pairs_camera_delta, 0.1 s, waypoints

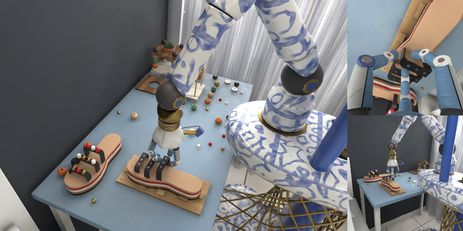R -21 135 784, -5 74 68, -41 60 -69, 28, tips 0 -22 147, 19 11 146, -20 12 147. Base. Camera 1490, 6 -76 -65

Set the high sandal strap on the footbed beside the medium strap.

position x=-4 y=-16 z=-20 rotation rx=+0.0 ry=-0.3 rz=+0.0 grip=-4 thumb thumb_x=+0 thumb_y=+4 thumb_z=+0 index index_x=-3 index_y=-2 index_z=+0 middle middle_x=+1 middle_y=-1 middle_z=+0 | base forward=+0 left=+1 turn_left=+0.0
